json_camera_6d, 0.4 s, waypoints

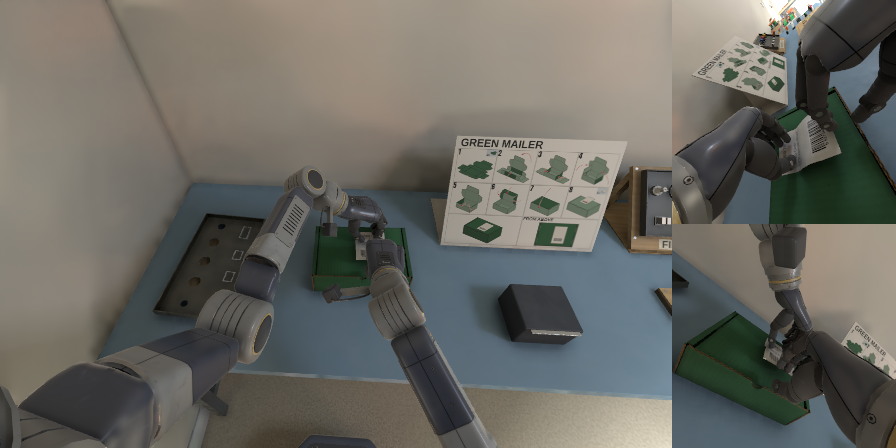R 83 93 701, 1 32 95, 3 -95 32, 18, tips 15 29 125, 21 62 126, 4 62 125, -13 62 122, -28 65 110. L 83 31 781, 17 62 77, -97 25 1, 21, tips 16 -30 124, 21 -65 125, 4 -65 125, -12 -66 122, -27 -68 109. Base. Camera 1503, 0 -66 -75
{"right": {"position": [0.083, 0.093, 0.701], "rotation": [-1.000, -0.024, 0.017, 0.029, -0.945, 0.324], "gripper": 0.018, "thumb": [0.015, 0.029, 0.125], "index": [0.021, 0.062, 0.126], "middle": [0.004, 0.062, 0.125], "ring": [-0.013, 0.062, 0.122], "little": [-0.028, 0.065, 0.110]}, "left": {"position": [0.083, 0.031, 0.781], "rotation": [0.188, 0.743, -0.642, -0.968, 0.251, 0.007], "gripper": 0.021, "thumb": [0.016, -0.030, 0.124], "index": [0.021, -0.065, 0.125], "middle": [0.004, -0.065, 0.125], "ring": [-0.012, -0.066, 0.122], "little": [-0.027, -0.068, 0.109]}, "base": [0.000, 0.000, 0.000]}

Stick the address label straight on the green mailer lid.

{"right": {"position": [0.147, 0.084, 0.653], "rotation": [-1.000, -0.024, 0.018, 0.028, -0.945, 0.327], "gripper": 0.055, "thumb": [0.015, 0.011, 0.125], "index": [0.021, 0.082, 0.126], "middle": [0.004, 0.082, 0.125], "ring": [-0.013, 0.082, 0.122], "little": [-0.027, 0.082, 0.110]}, "left": {"position": [0.083, 0.029, 0.772], "rotation": [0.184, 0.739, -0.648, -0.968, 0.250, 0.011], "gripper": 0.037, "thumb": [0.012, -0.017, 0.125], "index": [0.021, -0.069, 0.125], "middle": [0.004, -0.069, 0.125], "ring": [-0.012, -0.070, 0.122], "little": [-0.027, -0.072, 0.109]}, "base": [0.000, 0.000, -0.001]}
